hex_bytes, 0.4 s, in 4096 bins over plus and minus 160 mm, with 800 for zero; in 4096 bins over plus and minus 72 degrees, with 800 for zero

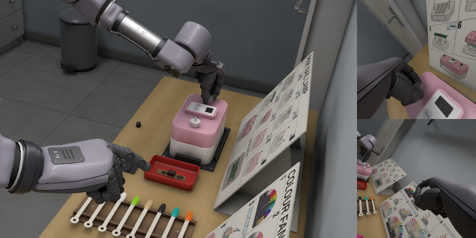R -52 467 526, 44 88 20, 79 -48 37, 0, tips 32 78 95, 26 110 122, 5 41 64, -11 37 59, -27 36 54. L 147 645 1156, 0 100 0, -56 0 -83, 18, tips 15 -31 124, 22 -63 125, 5 -64 125, -12 -41 57, -27 -39 53. Base. Camera 759, 5 53 85, 100 -10 0

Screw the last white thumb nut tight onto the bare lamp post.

800800800800800800FFF8008008008008008008008008008008008008008008007F880F8007FF7FCCBFF7A8008008008008008008008008007FE7F47F17FE7F67EF800800800
